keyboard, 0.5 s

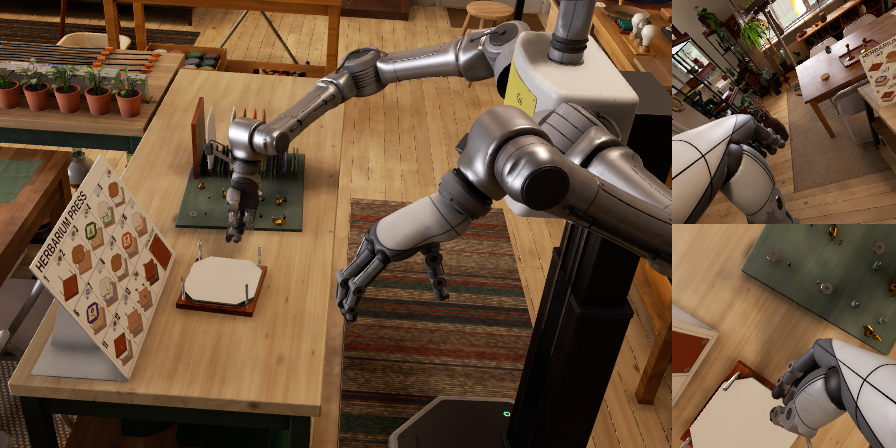R -184 1023 1475, -10 57 -82, 6 82 57, 8, tips 17 39 134, 25 63 136, 6 64 136, -11 44 71. L 104 594 743, 0 100 1, 97 0 26, 104, tips 9 10 133, 25 -112 135, 6 -113 135, -11 -113 131. Base. Camera 1107, 3 55 83, 100 -6 0

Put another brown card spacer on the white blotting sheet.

R> r6
